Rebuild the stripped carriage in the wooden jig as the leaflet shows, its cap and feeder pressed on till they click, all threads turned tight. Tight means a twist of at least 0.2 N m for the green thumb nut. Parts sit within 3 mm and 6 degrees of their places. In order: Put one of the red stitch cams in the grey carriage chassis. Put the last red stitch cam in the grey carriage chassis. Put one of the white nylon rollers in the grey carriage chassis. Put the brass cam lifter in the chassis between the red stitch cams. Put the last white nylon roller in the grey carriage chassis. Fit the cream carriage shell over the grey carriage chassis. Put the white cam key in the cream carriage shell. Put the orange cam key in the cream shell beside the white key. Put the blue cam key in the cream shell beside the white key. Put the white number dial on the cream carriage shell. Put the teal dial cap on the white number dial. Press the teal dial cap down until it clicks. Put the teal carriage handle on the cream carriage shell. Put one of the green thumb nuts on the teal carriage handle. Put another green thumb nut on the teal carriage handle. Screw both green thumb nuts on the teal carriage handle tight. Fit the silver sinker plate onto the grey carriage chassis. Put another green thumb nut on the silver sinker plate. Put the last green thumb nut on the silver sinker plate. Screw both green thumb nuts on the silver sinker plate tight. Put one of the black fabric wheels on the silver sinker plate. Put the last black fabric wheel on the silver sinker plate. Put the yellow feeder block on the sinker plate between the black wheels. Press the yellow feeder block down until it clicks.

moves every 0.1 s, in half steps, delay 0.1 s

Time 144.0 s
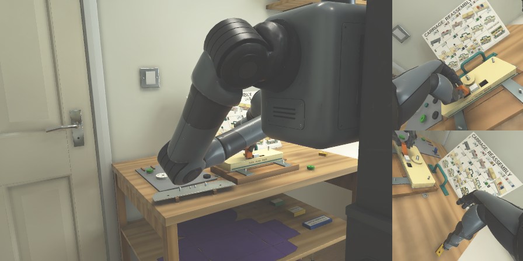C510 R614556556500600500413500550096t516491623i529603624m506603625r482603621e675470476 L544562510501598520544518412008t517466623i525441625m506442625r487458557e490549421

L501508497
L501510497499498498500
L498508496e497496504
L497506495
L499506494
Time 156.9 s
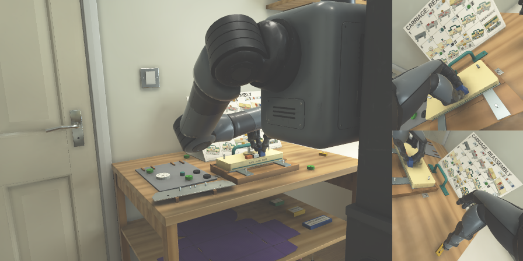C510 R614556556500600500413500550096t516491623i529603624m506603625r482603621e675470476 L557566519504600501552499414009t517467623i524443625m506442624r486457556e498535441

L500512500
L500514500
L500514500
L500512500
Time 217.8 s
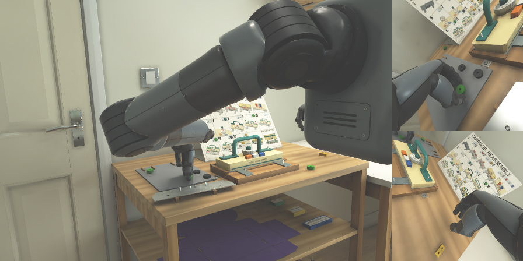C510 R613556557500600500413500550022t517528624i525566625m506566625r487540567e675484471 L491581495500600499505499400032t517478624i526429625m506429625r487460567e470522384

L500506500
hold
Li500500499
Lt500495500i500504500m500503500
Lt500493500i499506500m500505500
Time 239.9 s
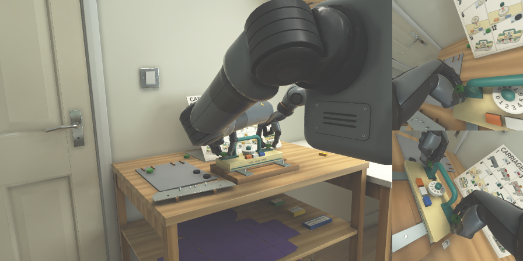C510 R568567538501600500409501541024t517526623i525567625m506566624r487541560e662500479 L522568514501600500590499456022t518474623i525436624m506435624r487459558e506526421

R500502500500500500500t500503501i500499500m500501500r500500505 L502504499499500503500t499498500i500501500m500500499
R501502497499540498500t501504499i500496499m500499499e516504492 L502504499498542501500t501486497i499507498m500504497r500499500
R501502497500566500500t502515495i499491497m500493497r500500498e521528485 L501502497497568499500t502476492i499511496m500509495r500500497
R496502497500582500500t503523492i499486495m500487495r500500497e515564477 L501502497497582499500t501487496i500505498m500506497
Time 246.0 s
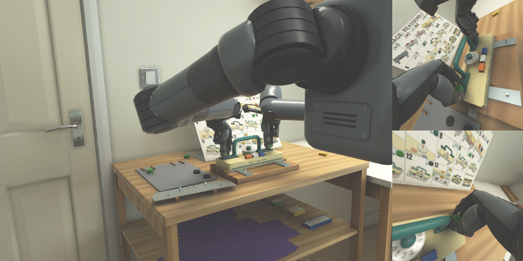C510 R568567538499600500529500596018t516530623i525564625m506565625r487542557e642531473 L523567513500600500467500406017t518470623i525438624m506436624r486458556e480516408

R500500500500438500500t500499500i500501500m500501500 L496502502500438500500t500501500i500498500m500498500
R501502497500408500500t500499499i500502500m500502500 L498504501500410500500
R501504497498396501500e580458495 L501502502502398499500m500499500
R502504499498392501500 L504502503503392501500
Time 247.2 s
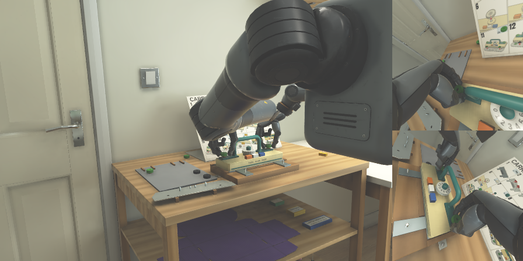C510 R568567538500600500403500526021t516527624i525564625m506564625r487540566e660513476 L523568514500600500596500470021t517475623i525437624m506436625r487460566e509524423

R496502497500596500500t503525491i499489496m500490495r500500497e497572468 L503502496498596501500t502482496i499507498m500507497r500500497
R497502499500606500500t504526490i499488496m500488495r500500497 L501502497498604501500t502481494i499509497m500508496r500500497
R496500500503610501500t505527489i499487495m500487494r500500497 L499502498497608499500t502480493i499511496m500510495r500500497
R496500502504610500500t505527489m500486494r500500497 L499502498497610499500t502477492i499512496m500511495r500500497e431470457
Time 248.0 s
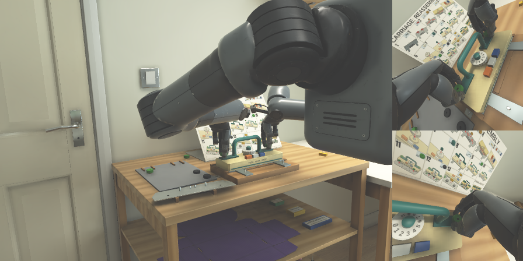C510 R568567538499600499513501599017t516531623i525563624m506564624r487540560e645534470 L523567513499600499483499402016t517470623i525438624m506437624r487460560e481518408

R500500500500484500500t500499500m500501500r500500502 L498500501500484500500t500501500i500499500m500499500r500500502
R500500500499436498500t500499500i500501500m500501500 L501502502500434500500t499501500i500499500m500499500e516530501
R501500497500406500500i500501500e580470500 L503502501502406499500
R501502497498394501500 L503502501502396499500
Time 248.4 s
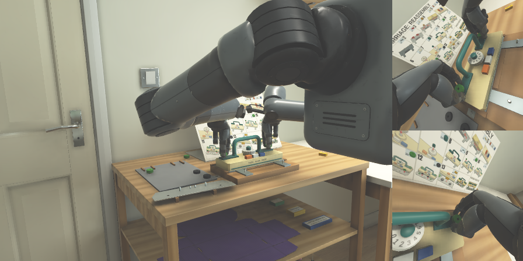C510 R568567538500600500508500600021t515528623i525565624m506566624r487540562e645534470 L523567513500600499489499401021t517473623i525436624m506435624r487460561e482519408

R502502499498392501500m500500499 L501502502502392499500
R502504499498392501500i500499499 L500502504503392501500m500501499
R502502499499394503500t500501499 L499502503501394502500e582504555
R500500500499398503500i500499500 L499502503501398502500
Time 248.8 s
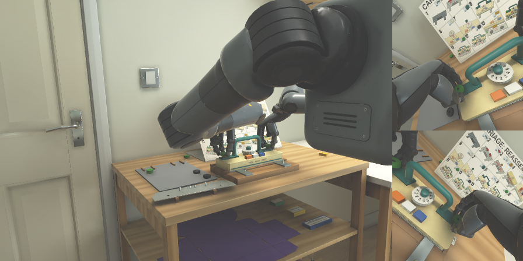C510 R568567537502600499434501575022t515528623i525566624m506566624r487540562e659526471 L523567513501600500563500422022t517473623i525435624m506435624r487460562e494526414

R500500500499416503500t502499501i500502502m500502501r500500505 L501502502501416502500t500500501i500503500m500499500r500500505
R498500501499450503500t502508499i500499500m500497500r500500504 L500502500500450500500t501491498i500503499m500502499r500500504
R497502499498496501500t503520495i499493498m500492498r500501500e495506498 L500502500498498501500t502479494i499508497m500508497r500500501
R496502497498552501500t503530488i499487495m500487494r500500497e500548473 L502502499498554501500t503470488i499513495m500513495r500500497
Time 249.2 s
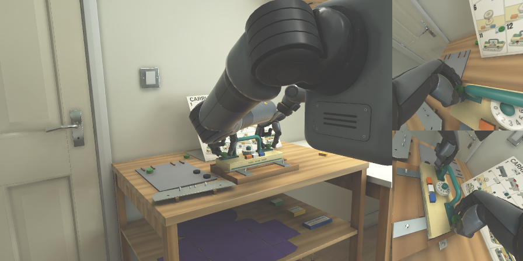C510 R568567538500600501403500526022t517528623i525566625m506567624r487540565e659519474 L523568514501600500595499470020t517472624i525437624m506435624r487460565e510526423

R495500498500592500500t503528489m500489495r500500497e500564464 L501502497498592501500t503472489m500513495
R495500498502608499500t504528489i499487496m500487495r500500497 L498500496498606501500i499512496m500514494r500500497e404494448
R494500501502610499500r500500497 L496500497497610499500r500500497
R494500501503612501500 L496502497499610498500
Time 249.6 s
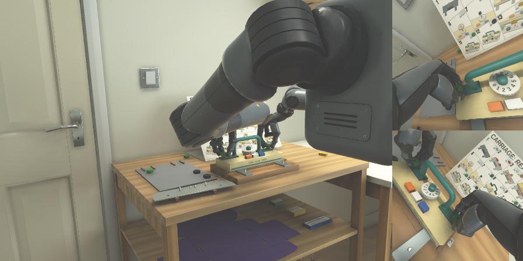C510 R568567537501600499431501573017t516532623i525565624m506565623r487541562e658530468 L523568513500600500565500424015t517469623i525439623m506435623r487460562e496526415

R496500502503610501500r500501497 L496500497499608498500m500514495r500500497e436466463
R496500502502608499500 L495500498500606500500
R496498502502594499500t503518494i499492498m500492497r500500499 L493500499500592500500t501483495i499507498m500509497
R496498502504556498500t501504499i500498500m500498500r500499501 L494500501502554499500t500496499i500502499m500502499r500500501
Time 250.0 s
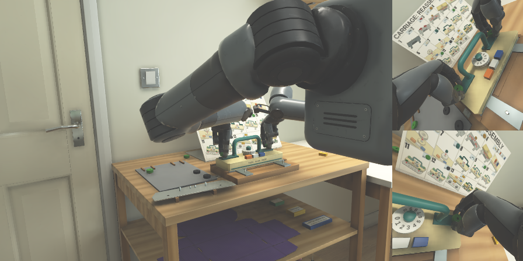C510 R568567538499600499505501600017t516531623i525564624m506564624r487541558e644538467 L524567513499600499490499401015t518469623i525439623m506436624r487460558e482520408

R498500501502510499500t500499500i500501500m500501500r500499502 L495500503501508497500t499501500i500499500m500499500r500500502
R498500501500456500500t500499500i500501500m500501500 L496500502499456498500t499501500m500498500
R499502498500418500500i500501500 L499502503500418500500i500499500
R501502497500400500500e583470500 L499502503501400502500
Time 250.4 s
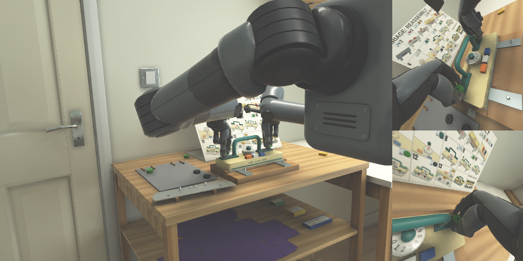C510 R568567538500600499515501599021t516529623i525566624m506566624r487540560e641539467 L523567513500600499480499402020t518472623i525436624m506434624r487460560e482519407

R502502499498396501500m500500499 L501504502503396501500
R502502499498394501500i500499499 L502504504502394499500t500499499i500502499e563516544
R502502499499392503500t500501499 L500502504502392499500m500502499
R503502501499394503500i500499500 L499502503501394502500t500498499
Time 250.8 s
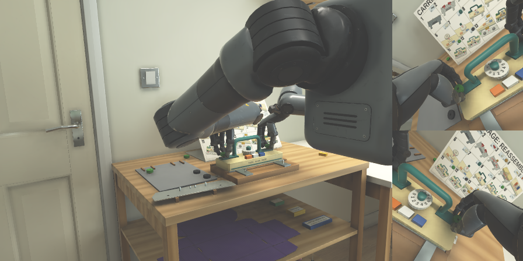C510 R568567537501600500442501582022t516529623i525566624m506567624r487540560e656532468 L523567513501600500554499416021t517473623i525435624m506434624r487460560e492525413

R502500504499402503500t500499500i500501501m500502500r500500507 L501502502501400502500t499500500i500496501m500500501r500500507
R499500503499434503500t500498501i500499501m500502501 L501502502501432502500t500501500m500502501e565484539
R498500501t500498501i500497501 L502502499m500503501
R499502498497530499500t501500500i500498500 L499502498498530501500t501496500i500501500m500501500r500500501
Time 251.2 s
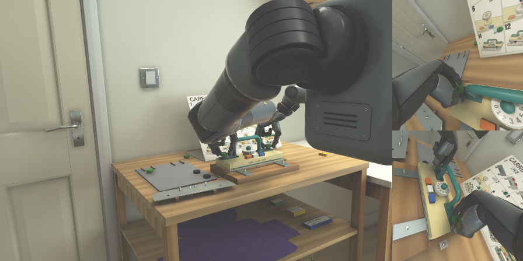C510 R568567538500600501404500528024t516527623i525565624m506568624r487540565e657523473 L523568514500600501595500469023t516474623i525433624m506435624r487460565e509525423

R499502498499576498500t501512497i500496498m500495498r500500499 L501502497497578499500t501486497i500506499m500504498r500500497
R498502496500600500500t502524493i499491496m500489496r500500497e503536476 L503502496497602499500t502480495i499509498m500507497
R497502499503606501500t503530489i499486495m500486495 L500502496498608501500t501479494i499509498m500509496r500500497
R496500502503608501500i499485495m500487495r500500497 L498502496498608501500t501478492i499508497m500512494r500500497e418478449
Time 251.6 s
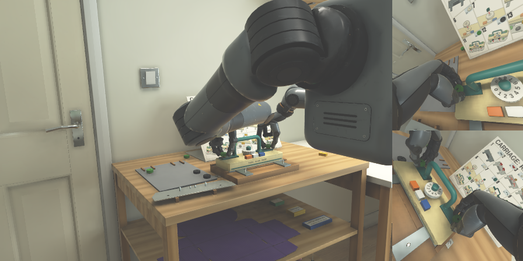C510 R568567537501600499425501566018t516531623i525564624m506566623r487540565e659528469 L523567513500600500572500431017t518470623i525437624m506435624r487460564e498526416

R497500504502610499500i499485495m500487495r500500497 L496502497497608499500t501476491i499509497m500513494r500500497
R498500505502608499500r500500497 L496502500499608498500t501475490i499510497m500514494r500500497
R500500504502604499500r500500497 L496500500499604498500i499510497r500500497
R501498502501574497500r500500497 L494498501502574499500
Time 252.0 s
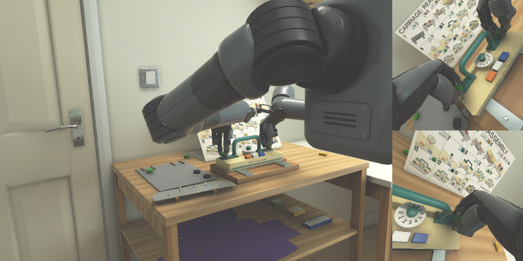C510 R567567538499600500496500600017t516531623i525563624m506566624r487540562e647537468 L523567513499600499500499400016t518469623i525437623m506435624r487460561e483521408

R501498502501532497500 Lr500499498
Rt505525490r500501498 L496498502502506499500
R502498499 Lt500477490r500499499
Rt504524491i499487496m500488496r500501498
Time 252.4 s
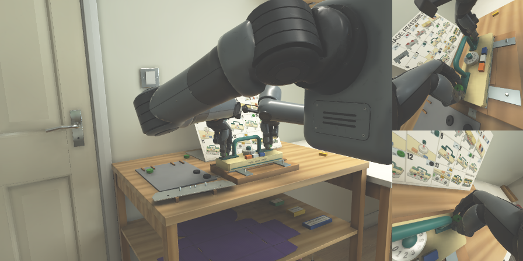C510 R567567538500600500529500596017t516531623i525563624m506566624r487541558e637539468 L523567512500600500467500405016t518468623i525437624m506435624r487459558e481517407

Rt502520493i499490497m500491497r500501499 L497500504500500500500t500482493i499507497m500511495r500499499
R502500499500502500500t501508498i500496499m500496499 L497500504500502500500t500493498i500503499m500504498
R503500501500498500500t500499500i500500499m500500499r500499501 L497500504500498500500t500500501i500499500m500499500r500501500
R503500501498466501500t500499500i500501500m500501500r500499501e538488505 L499500503500466500500t500501500i500499500m500498500r500501501
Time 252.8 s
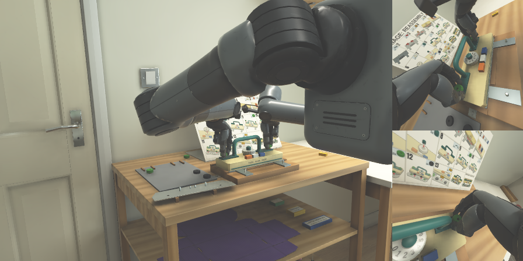C510 R567567538500600500529500596017t517531623i525563624m506566624r487542557e637539468 L523567513500600500467500406016t518469622i525437623m506436624r487458557e481517407

R502502499498426501500t500499500i500501500m500502500 L501502502500428500500i500498500m500498500
R503504496500402500500i500501500 L501502502500404500500e530526514
R504504498498394501500 L502502504502396499500
R502504499498392501500t499501499m500499499 L502502504503394501500m500501500
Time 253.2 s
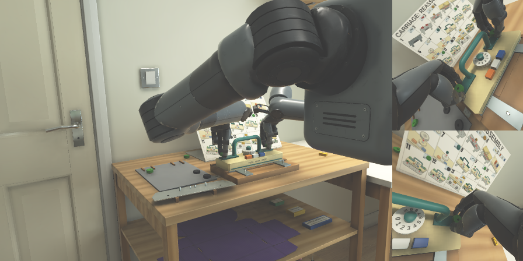C510 R568567538500600500485500599022t517528623i525565624m506568624r487541558e649535468 L523567513500600499512499401021t518472623i525434624m506433624r487459558e484522408

R499504498498392501500m500497499 L500502504503392501500t499500500i500497501m500499501r500500502e574512552
R502502499499392503500m500498500 L500502504501394502500i500498501r500501509
R503500501497396504500t499499500i500501500m500502501r500500503 L500502504500396500500t500495499i500500501m500501499r500501507
R500500500499422503500t500498501i500497501r500499509 L501502502500422500500t501486497i500505499m500506498r500500502
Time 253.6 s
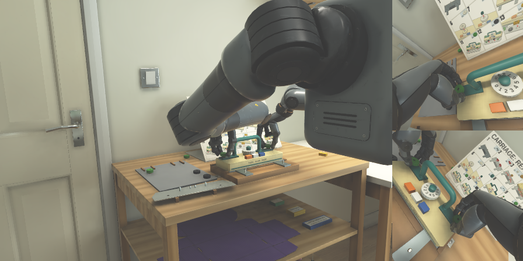C510 R568567537502600500425501566021t517528623i525566624m506566623r487541558e659526470 L523567513501600500573500432024t517473623i525433624m506433624r487459559e499526418

R497500499499458503500t501504500i500498500m500498500 L502502499499462503500t502477493i499510497m500510496r500500497
R496502497498512501500t502517496i499492498m500491498r500500503e499512494 L499502498499514503500t504472490i499512496m500512495
R497502499500564500500t503525491i499488495m500487495r500500497e507538474 L497502499498564501500m500513495r500500497e434498471
R496502497500594500500t501516495i499492497m500494497r500500497 L499502498497596499500t504473490i499512497m500514495r500500497
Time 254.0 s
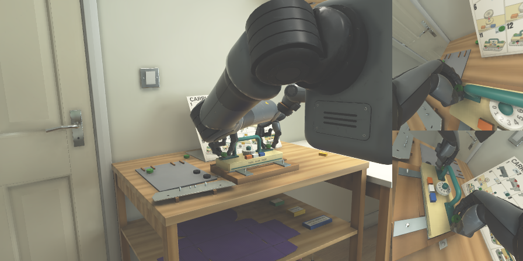C510 R568567538500600500404500527021t517528623i525565625m506566624r487540566e658524472 L523568514500600500595500469017t516469622i525436624m506434624r487460563e508525422

R496500500502606499500t503517494i499491497m500493497r500500497 L499502498497608499500t503473489
R496500500502610499500t503520493i499489496m500491496r500500497 L499502498497610499500i499511496r500499497e416482449
R496500502503610501500t504523491i499488496m500489496 L497502499497610499500
R496500502503608501500t505525490i499486495m500488495r500500497 L497502499499610498500t502474490m500512495
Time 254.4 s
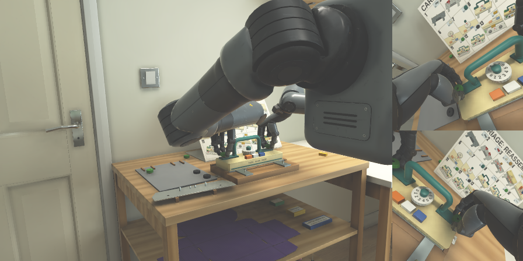C510 R568567537501600499443501582018t516531623i525564624m506565624r487540562e655533467 L523567513500600500554500416016t517469623i525437624m506435624r487460559e490524412

R497498504504606498500i499487496 L497502499499606498500t502475490i499510497r500499499
R499498503504586498500t502514496i499492498m500493498r500500499 L496500502502586499500t501486495i500506498m500507497
R498498501502548499500t500501500i500499500m500499500r500500501 L496500502502548499500t500499500i500501500m500501500r500500501
R500498500499498498500t500499500i500501500m500501500r500500502 L499500503502498499500t500501500i500499500m500499500r500501501
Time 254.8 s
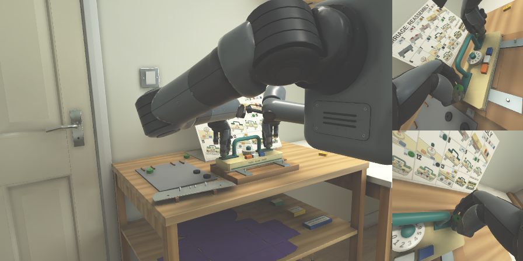C510 R568567538499600500524500597017t516531623i525564624m506565624r487540559e639540467 L523567512499600499473499404017t517469623i525436624m506435624r487458557e481518407

R500500500499446498500 L501502502500448500500t499501500i500499500m500498500e507512501
R500502500500412500500 L501504502499414498500i500499500
R501502497498398501500 L504502503502400499500
R502502499498394501500e576460504 L502502504503394501500e551524535
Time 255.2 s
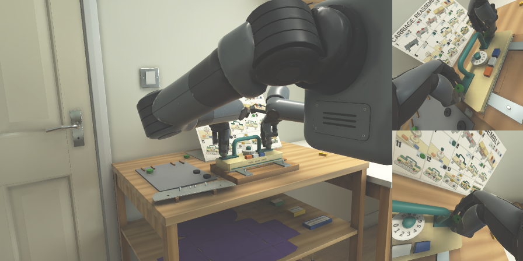C510 R568567538500600500494500600021t516528623i525566624m506566624r487540561e646538467 L523567513500600499502499400021t517472623i525434624m506433624r487459558e483520408

R502504499499392503500t499502500i500499500 L502502504503392501500
R502504499499392503500t499502499 L500502504503394501500
R503502501499394503500 L500502504502396499500t501498499m500501500e589500556
R500500500497406504500t501505499i500498500m500498500r500500506 L501502502500406500500t501500500i500501501m500502501r500501509
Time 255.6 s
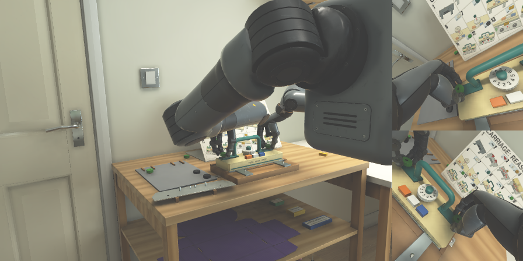C510 R568567537501600500432501573021t516529623i525565624m506566624r487540561e658529469 L523567513501600500566500425022t517472623i525434624m506433624r487459558e497525416

R498500501499440503500t502516496i499493498m500493498r500500504 L501502502501440502500i500503501m500504501
R497500499498484501500t504527491i499487496m500488495r500501499 L500504500498484501500t500501500i500504500m500504500
R497500499500540500500t503529489i499486495m500488495r500500497 L501502497498540501500t500494499i500502499m500503499r500499501
R496502500500582500500i499486495m500488495r500500497 L501504497498584501500t501484496i500506498m500506497r500500497e419500460
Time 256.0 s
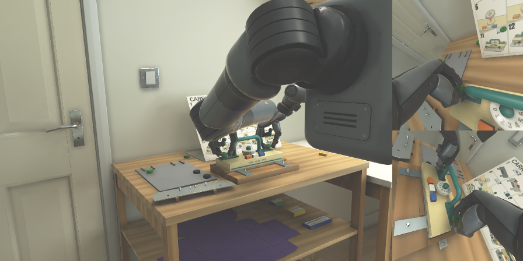C510 R568567538500600500404500527017t517531623i525564624m506565624r487541564e657524472 L523568514500600500595500469021t517473623i525436625m506435625r487460567e509525423

R496500500500602500500m500488495r500500497e497538477 L503504496497604499500t502479494i499509497m500509496
R496500500503608501500t504528489 L501504497497608499500t502478492i499510496m500511495r500500497
R496500502503610501500m500487495r500501497 L499502498497608499500t501476491i499512495m500513494r500500497
R497500504502610499500 L498502496499608498500t502474490i499512496m500514494r500500497e433468460
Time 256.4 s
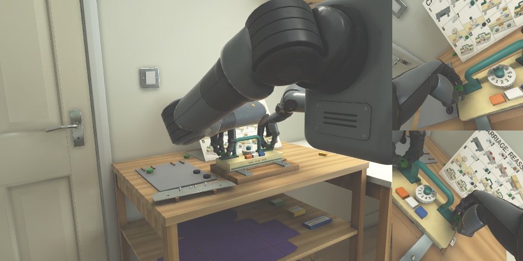C510 R568567537500600499443501582017t515531623i525564624m506565624r487541560e657531468 L523567513500600499553500415016t518470623i525438624m506436624r487460564e492524413

R499500503502608499500 L496502497499606498500t501474490i499512496r500500497
R499500503502600499500t504522492i499490497m500490496r500501499 L495500498500600500500t501479492i499510497m500511495
R501500502502566499500t501508498i500496499m500496499r500501500 L496500500502566499500t500492498i500504499m500504499r500500501
R500500500501524497500t500499500i500501500m500501500r500500501 L496500502501524497500t500501500i500500499m500499500
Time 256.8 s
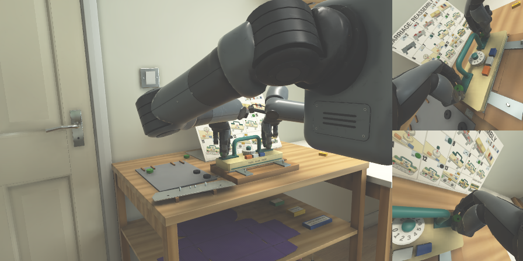C510 R568567538499600499518501598017t515531623i525564624m506565624r487542558e641539468 L523567513499600499478499403016t518469623i525438624m506436624r487460560e481517408

R500500500501472497500t500499500i500501500r500499501 L498500501499470498500t500501500i500499500
R502502499499426498500t500499500i500502500m500501500e568480501 L499502503500426500500m500499500
R504502498498404501500 L501502502500404500500
R503504496498396501500 L502502504502396499500
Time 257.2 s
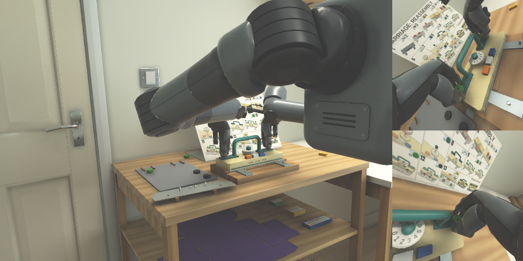C510 R568567538500600500503500600022t515528623i525566624m506567624r487541558e644538468 L523567513500600499493499400021t519472623i525435624m506434625r487460561e482519408

R501504497498392501500i500499500 L500504504502394499500i500501499e559522542
R500502500498390501500 L499504503503392501500i500501499
R500502500499392503500m500500499 L499502503501394502500
R503502501497396504500t501500500i500501500m500499500r500499502 L499502503500396500500t499500500i500497501m500501500r500500503e594494558
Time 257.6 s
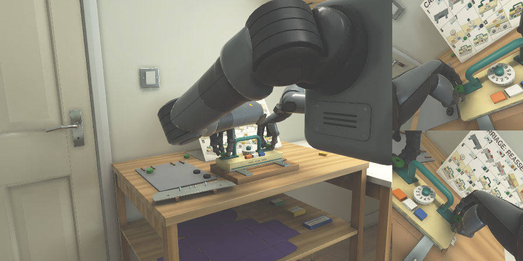C510 R568567537502600500431501573022t515528623i525566624m506567624r487541558e658530469 L523567513501600500566500425021t518473623i525436623m506434625r487460561e494525415

R501500502497422504500t502500500i500497500m500501500r500499508 L501502502500422500500i500496501m500502500r500500505
R498500501499460503500 L502502499499460503500t500488497i500502500m500506498r500500503
R496500497500512500500e502510495 L499502498498512501500t502477493i499510498m500510496r500499499
R498502496500564500500t500506499i500499500m500497500e508536476 L499502498498566501500t503475492i499512497m500512495r500500497
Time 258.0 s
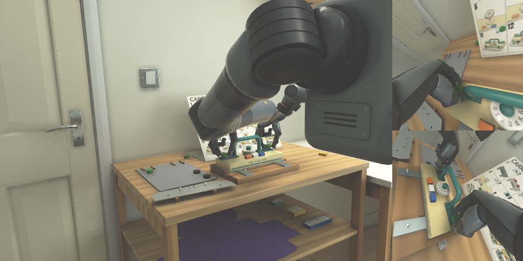C510 R568567538500600500403500525022t517527624i525564624m506568624r487540565e657523473 L523568514500600500596500471021t517472623i525433624m506435625r487460565e509524423

R498502496500596500500t501513497i500496499m500494499r500500498 L499502498498596501500t502484496i500504499m500508497r500500497
R497502499500608500500t502520494i499492498m500491497r500500497 L499502498498606501500t502482494i500505498m500509496r500500497e408488448
R497502504502610499500t503522492i499489496m500488495r500500497 L499502498497610499500t501479492i499507497m500511495r500500497
R497502504502608499500t503524491i499488495m500487494r500500497 L499502498497610499500t501476491i499509497m500512495r500500497
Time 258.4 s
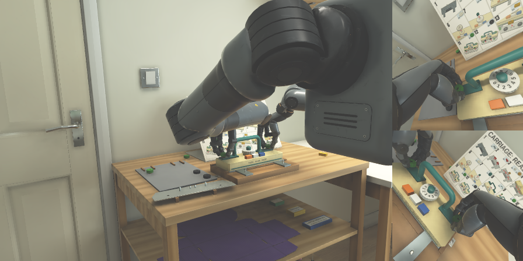C510 R568567537500600499428501569018t516531623i525564625m506567625r487540565e657532468 L523568513500600500570500428017t518470623i525436624m506436624r487460562e494524415

R500500504504608498500t503526489i499487495m500486494r500500497 L497500499499608498500t501474489i499511496m500513494r500499497
R500500504504606498500r500500497 L497500499499606498500
R501498502502586499500r500500497 L496498500502586499500r500499498e470456495
R501498502502544499500 L496498502502544499500t501475490m500514494r500499498
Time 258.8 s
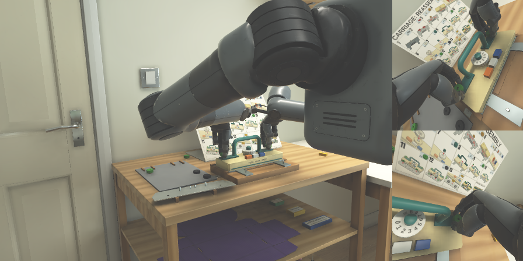C510 R567567538499600500510501600016t517532623i525563624m506566624r487540561e642539467 L523567513499600499487499401016t518468623i525436623m506436624r487459558e482519408

Rt503525490r500501498 L499498503502514499500
L499498503
hold
Rt503523492i499489497m500487495r500501499 Lt501476491i499510497m500513495
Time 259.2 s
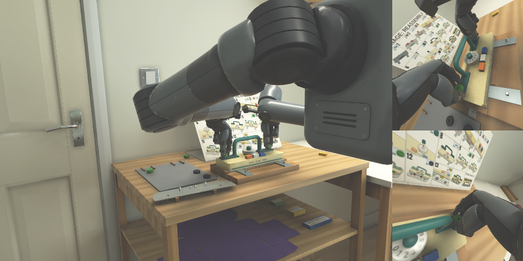C510 R568567538499600500529500596016t516532623i525563624m506566624r487541558e637540467 L523567513500600500467500406016t518469623i525436623m506436624r486458556e480516408

R503498501499500498500t501511497i500495499m500494498 Lt500488497i500505499m500506498
R504498500500502500500t500499500i500500499m500499500r500499500 L501498502500502500500t500501500i500499500m500501500
R504500500500476500500i500501500m500501500r500499501 L501500502500478500500m500499500e506514499
R502502499498432501500t500499500i500502500m500502500 L501502502500436500500t500501500i500499500m500499500
